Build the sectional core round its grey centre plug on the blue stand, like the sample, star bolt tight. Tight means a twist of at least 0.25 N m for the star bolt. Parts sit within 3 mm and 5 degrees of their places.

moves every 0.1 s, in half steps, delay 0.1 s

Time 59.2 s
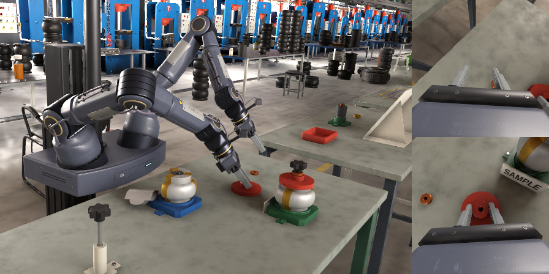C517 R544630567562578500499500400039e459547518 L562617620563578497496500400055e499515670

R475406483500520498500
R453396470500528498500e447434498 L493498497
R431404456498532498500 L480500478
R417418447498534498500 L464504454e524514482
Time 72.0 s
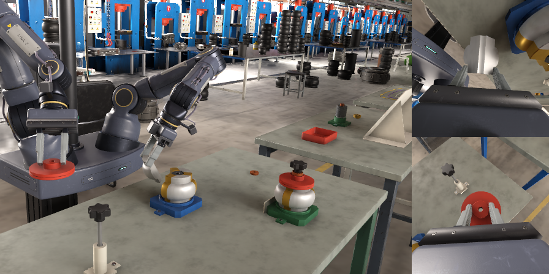C517 R418588478514578439403500478039e352501548 L463611556447582479541503409058e511547647

L528496532471466545500
L527502530472470539500
L518514522481478527500
L510522512489490512500
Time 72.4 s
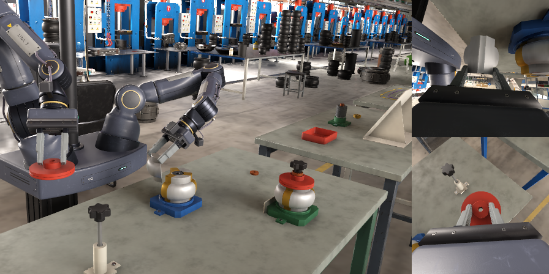C517 R418587478514578439403500478039e352501548 L469611562434556449561501421058e511565670

L501518504
hold
hold
hold
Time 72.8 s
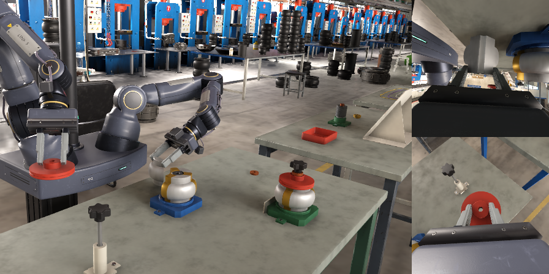C517 R418588478514578439403500478039e352501548 L470615563434553447563500422058e511568671

hold
hold
L498498500
hold
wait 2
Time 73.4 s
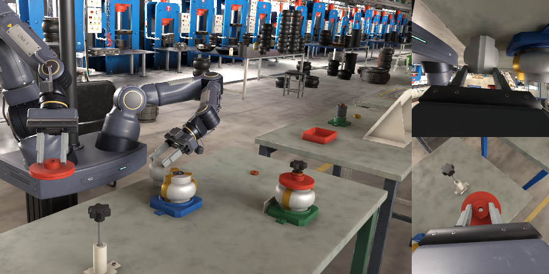C517 R418588478514578439403500478039e352501548 L470615563434553447563500422058e511568671

L498506502500498500500
L496512501
L496512501500500500500
L498510500500500498514
L500504500500500498500
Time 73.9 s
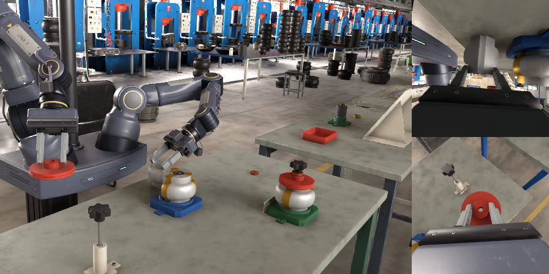C517 R418588478514578439403500478039e352501548 L469617563434553447563500423058e512569671

hold
hold
hold
hold
